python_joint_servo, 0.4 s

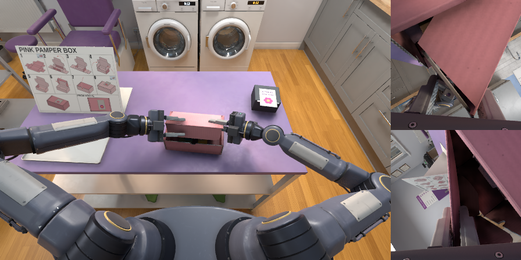R joints 68 82 77 119 -56 20 72, 470 -65 127, 39 89 -23, -53 1 -85, 9. L joints 54 54 58 117 16 24 36, 445 52 139, 21 -91 -35, 83 -2 56, 45. Torso joints 490. Base. Head 0 55. Camera 45 0 693, 57 0 -82, 0 -100 0
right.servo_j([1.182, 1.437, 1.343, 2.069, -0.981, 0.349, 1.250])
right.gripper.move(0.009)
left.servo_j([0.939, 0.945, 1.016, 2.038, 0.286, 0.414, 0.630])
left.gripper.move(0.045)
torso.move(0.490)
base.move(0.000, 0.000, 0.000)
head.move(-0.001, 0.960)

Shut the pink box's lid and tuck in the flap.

right.servo_j([1.239, 1.556, 1.328, 2.089, -1.052, 0.342, 1.070])
right.gripper.move(0.004)
left.servo_j([0.997, 1.045, 1.029, 2.072, 0.226, 0.334, 0.502])
head.move(0.001, 0.958)
